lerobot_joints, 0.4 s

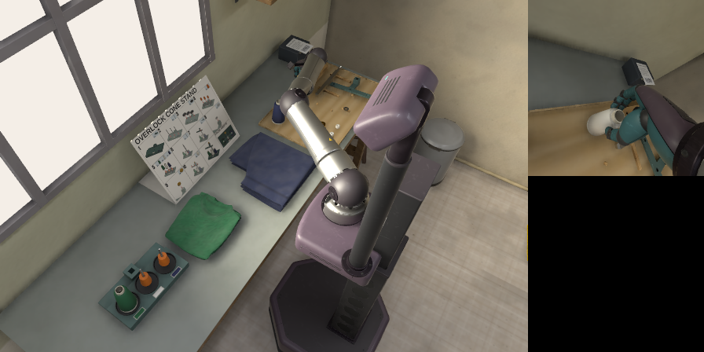R joints 31 83 -69 47 -83 -51 134, 541 -578 101, 0 0 -100, 76 -65 0, 36, tips 15 20 124, 24 71 125, 6 72 125, -10 40 63, -21 39 56. Torso joints 710. Base. Camera -130 773 1363, 33 -51 -79, -84 -54 1
{"j1.pos": 31.3, "j2.pos": 82.8, "j3.pos": -69.5, "j4.pos": 47.1, "j5.pos": -83.4, "j6.pos": -51.4, "j7.pos": 134.0, "grip.pos": 38, "thumb_x.pos": 14.8, "thumb_y.pos": 19.9, "thumb_z.pos": 124.2, "index_x.pos": 23.6, "index_y.pos": 71.1, "index_z.pos": 125.3, "middle_x.pos": 6.0, "middle_y.pos": 71.7, "middle_z.pos": 124.9, "ring_x.pos": -9.7, "ring_y.pos": 40.1, "ring_z.pos": 62.6, "little_x.pos": -21.0, "little_y.pos": 39.0, "little_z.pos": 56.5, "t1.pos": 709.8, "forward.pos": 0.0, "left.pos": 0.0, "turn_left.pos": 0.0}

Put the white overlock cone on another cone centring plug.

{"j1.pos": 28.6, "j2.pos": 77.0, "j3.pos": -70.9, "j4.pos": 51.4, "j5.pos": -85.3, "j6.pos": -55.9, "j7.pos": 131.9, "grip.pos": 22, "thumb_x.pos": 15.9, "thumb_y.pos": 34.2, "thumb_z.pos": 121.7, "index_x.pos": 22.6, "index_y.pos": 63.2, "index_z.pos": 124.4, "middle_x.pos": 6.0, "middle_y.pos": 65.1, "middle_z.pos": 123.6, "ring_x.pos": -9.6, "ring_y.pos": 40.2, "ring_z.pos": 58.5, "little_x.pos": -20.7, "little_y.pos": 39.8, "little_z.pos": 52.6, "t1.pos": 709.9, "forward.pos": 0.0, "left.pos": -0.1, "turn_left.pos": 0.0}
